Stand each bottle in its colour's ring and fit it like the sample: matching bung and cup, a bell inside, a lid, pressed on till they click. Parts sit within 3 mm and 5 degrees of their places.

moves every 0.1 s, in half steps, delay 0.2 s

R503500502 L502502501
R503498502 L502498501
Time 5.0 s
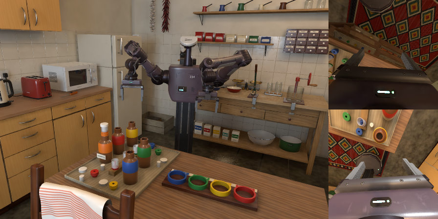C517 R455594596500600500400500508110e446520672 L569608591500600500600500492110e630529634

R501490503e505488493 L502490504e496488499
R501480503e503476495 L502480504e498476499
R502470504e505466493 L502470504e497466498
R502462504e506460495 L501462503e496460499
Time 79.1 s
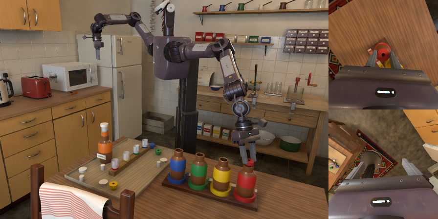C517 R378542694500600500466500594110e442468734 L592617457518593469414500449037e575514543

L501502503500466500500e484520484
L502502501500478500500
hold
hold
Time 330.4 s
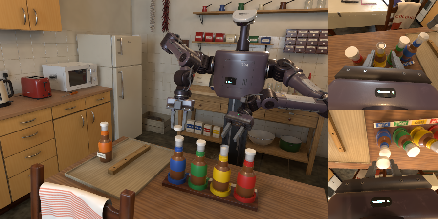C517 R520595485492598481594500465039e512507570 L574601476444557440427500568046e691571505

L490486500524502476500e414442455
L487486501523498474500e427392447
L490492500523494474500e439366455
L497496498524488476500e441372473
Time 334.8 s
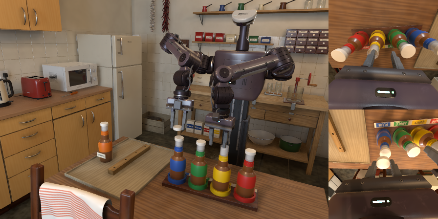C517 R520595485492598480594500465039e511507570 L561607470500600500414500551046e626520505

L505506503
hold
L508504503
L509504504
hold
L508504506
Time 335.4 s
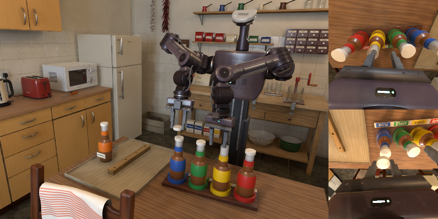C517 R520595485492598480594500465039e511507570 L562607471500600500414500551046e627520504

hold
hold
hold
L504502501
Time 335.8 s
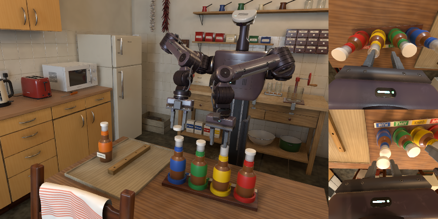C517 R520595485492598480594500465039e511507570 L562607471500600500414500551046e628520504

hold
L505500503
L505494503
L503486502
L503482502
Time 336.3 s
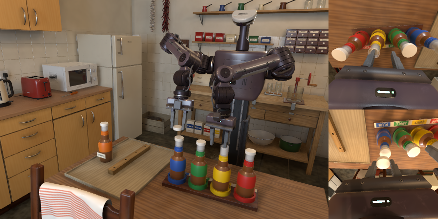C517 R520595485492598480594500465039e511507570 L562607471500600500414500551046e628520504

L503480502
L505472506e496478509
L508466510e502468511
L509474511
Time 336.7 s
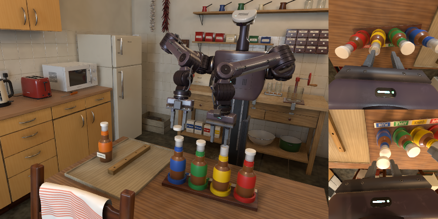C517 R520595485492598480594500465039e511507570 L562603471500600500414500551046e628518504

L509486511
L505494506
hold
L503502502
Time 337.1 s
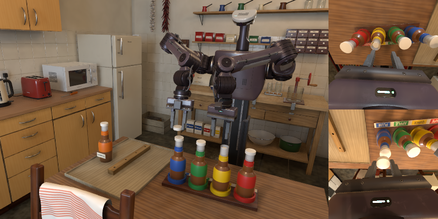C517 R520595485492598480594500465039e511507570 L563597473500600500414500551046e630512505

hold
L505502503500500500540
L513500502500500500540
R503500502 L524498500499498502540
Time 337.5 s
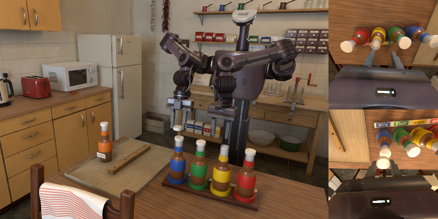C517 R520595485492598481594500465039e511507570 L563597473500600500414500551046e630512505

R513502502 L543496498499498502540
R527502499 L561492496496496502540
R549504495497500501500 L581490493493492503537
R571504493496500502500 L595488493492488504500
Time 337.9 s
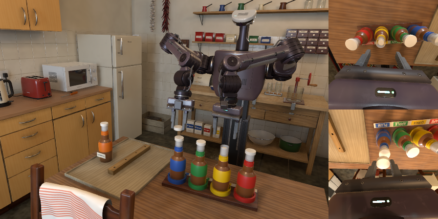C517 R521595485493598480594500465039e512507570 L570596472500600499413500550080e636511503

R592506491493500503500 L601486492491488506500
R603508489491500503500 L599486491489488505500e603484499
R604508487491500503500 L599488491489488505500e598488507
R604510484491498503500 L596488491489488505500
